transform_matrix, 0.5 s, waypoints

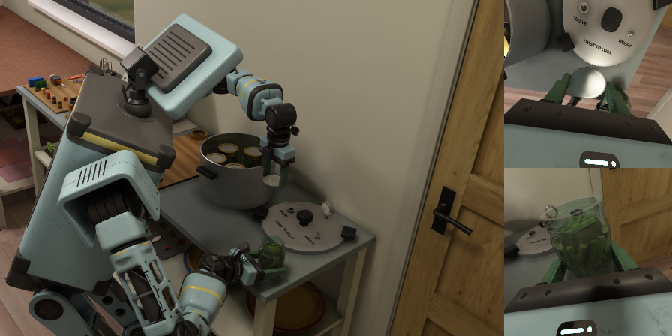R 472 -60 43, 91 37 -20, 38 -93 -1, 75. L 493 132 211, 0 0 -100, 51 -86 0, 64. Base. Camera 171 -1315 1082, 15 86 -49, 99 -13 7
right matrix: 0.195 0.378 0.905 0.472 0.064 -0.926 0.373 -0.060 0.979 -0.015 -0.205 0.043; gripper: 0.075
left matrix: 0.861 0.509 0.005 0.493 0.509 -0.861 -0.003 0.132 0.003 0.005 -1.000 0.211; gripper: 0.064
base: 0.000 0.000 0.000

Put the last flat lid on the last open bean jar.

right matrix: 0.193 0.377 0.906 0.472 0.063 -0.926 0.372 -0.060 0.979 -0.015 -0.203 0.044; gripper: 0.070
left matrix: 0.622 0.783 0.003 0.492 0.783 -0.622 -0.003 -0.019 -0.001 0.004 -1.000 0.163; gripper: 0.059
